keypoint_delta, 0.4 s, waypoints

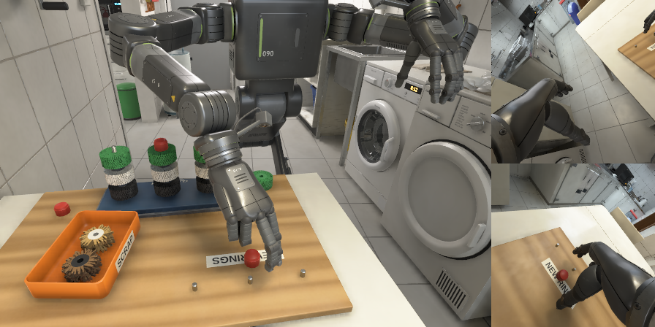R 13 350 357, 0 100 0, 57 0 -82, 96, tips 15 -13 123, 23 106 124, 6 106 125, -10 41 66, -21 39 60. L 372 162 614, 0 100 0, -20 0 98, 96, tips 15 12 123, 21 -106 124, 4 -106 125, -13 -107 122, -28 -104 102. Base. Camera 421, 0 49 87, 100 -1 0

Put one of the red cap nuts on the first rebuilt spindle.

R501533498516500476485500522t500521501i500481501m500484500r500500500l500500500 L500500500 B500500500
